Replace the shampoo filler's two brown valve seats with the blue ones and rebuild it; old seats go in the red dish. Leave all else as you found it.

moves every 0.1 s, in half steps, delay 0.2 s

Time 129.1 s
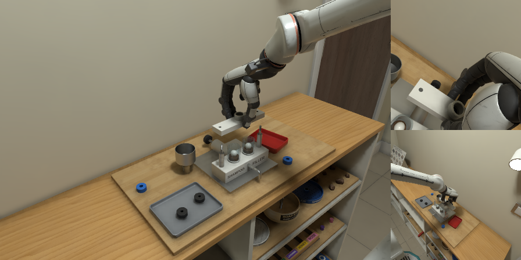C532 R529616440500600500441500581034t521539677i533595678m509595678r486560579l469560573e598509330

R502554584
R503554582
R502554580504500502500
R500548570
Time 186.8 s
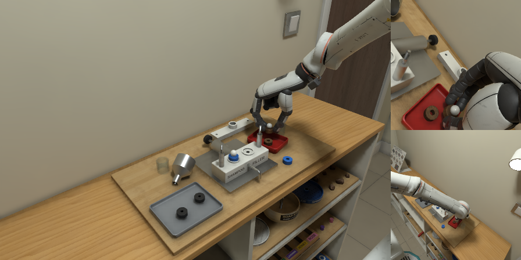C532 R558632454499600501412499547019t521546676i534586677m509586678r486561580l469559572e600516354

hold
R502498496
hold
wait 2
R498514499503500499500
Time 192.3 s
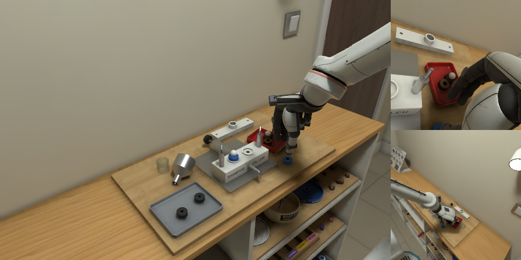C532 R564632429500600502499498600046t521533677i534600678m509600678r486557593l470556585e604508318

R506508480500530500500
R504508488498516499500
R503506495498506499500
hold
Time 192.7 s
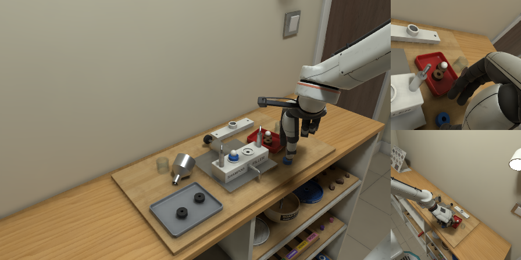C532 R565634424500600502522498598046t521533677i534600678m509600678r486557593l470556585e604508318

hold
hold
hold
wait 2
R502500501
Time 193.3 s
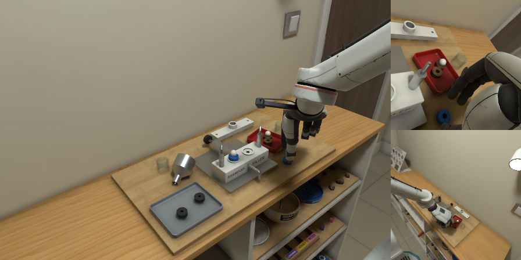C532 R565634424501600501523499597046t521533677i534600678m509600678r486557593l470556585e604508318

hold
hold
R499512497t500502500i500497500m500499500
R497526496t500506500i500494500m500496500
R497528496i500494500
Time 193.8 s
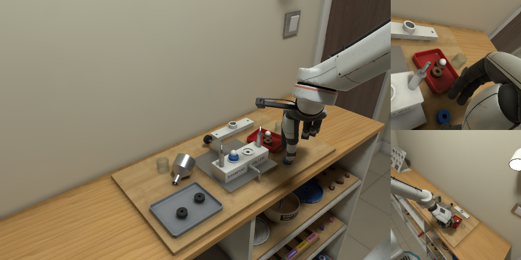C532 R565636424501600501523499597044t521534677i534598678m509600678r486557593l470556585e603508319

R499520497t500505500i500494500m500496500
R501512498t500504500i500494500m500496500
R502506501t500504500i500494500m500496500
Rt500504500i500494500m500496500
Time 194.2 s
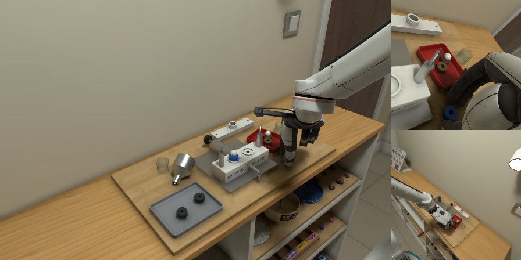C532 R565640424501600501523499597032t521540677i534591678m509595678r486557593l470556585e601509322

R500500500t500504500i500494500m500496500
Rt500504500i500494499m500496500
Rt500499500i500499499m500496500
Rm500496500
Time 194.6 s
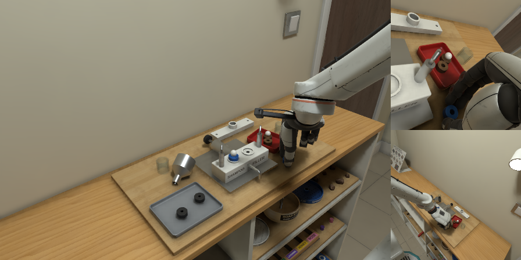C532 R565641424501600501523499597022t521543677i534585679m509589678r486557593l470556585e601509322

Rm500496501
Rm500495500
Rt501503499m500500499
Rt501508498i499498499m500499498r500500499l500500499
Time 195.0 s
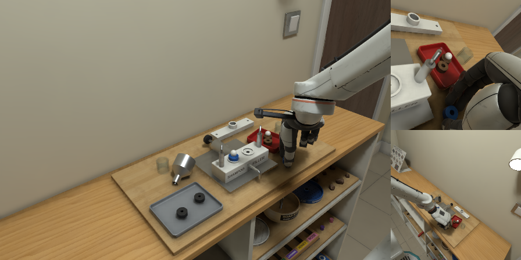C532 R565641424501600501523499597023t521541677i534585678m509585678r486557593l470556585e601509322

Rt501512497i499496499m500498498r500500496l501500496
Rt500509498m500496499l501501496
R501496498r500500496l501501496
R501492498r500500496l501501496
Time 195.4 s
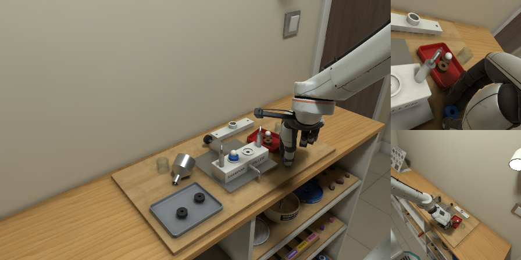C532 R565641424501600501523499597020t521545676i534585678m509586678r486557590l470556581e601509322

R500486500r499500496
R500480500r499501496l500501497
R500468500501490498500r500501496l500501497
R500456500501478498500
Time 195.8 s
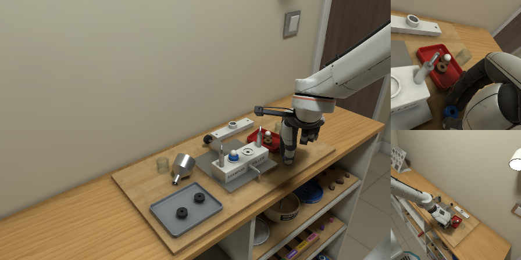C532 R565637424501600501523499597020t521544676i534585678m509586678r486558585l470558577e602509321

R498442499502468496500r500501496l500501497
R495436497502462496500t501509498i499496499m500495498l500501497
R488436496504462497500t501510498i499495499r499502498
R483438498504464497500t501511497i499494498m499494497r499502499
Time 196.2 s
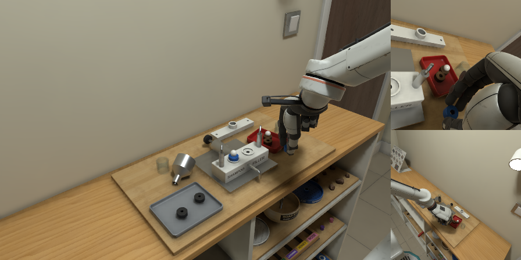C532 R564624423503600504497497600020t521545676i534585678m509586678r486559581l469559573e608509310

R481442497501464498500r499502499
R471442499499462497500
R454442497502456496500r500501499
R439452496503452495500
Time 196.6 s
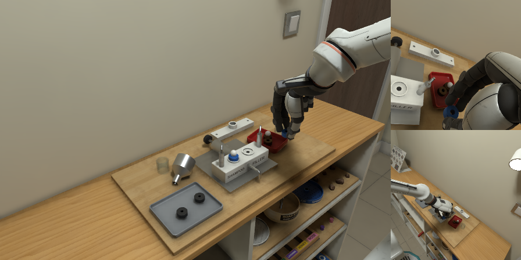C532 R560613423504600506473495596019t521545676i534584678m508585677r485560580l469559572e611510303

R425476493501448494500
R416508493498446495500
R424540495498448495500
R440560494500450496500
